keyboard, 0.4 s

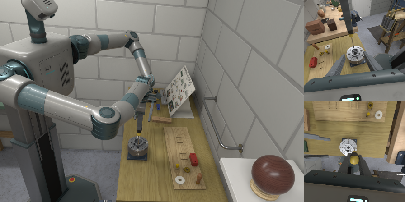R 0 789 960, -1 100 0, -6 -1 -100, 31. L 13 846 1095, -11 61 -78, -99 0 14, 75. Camera 1043, 5 54 84, 100 -8 0

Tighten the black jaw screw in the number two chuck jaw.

R> q49 x10
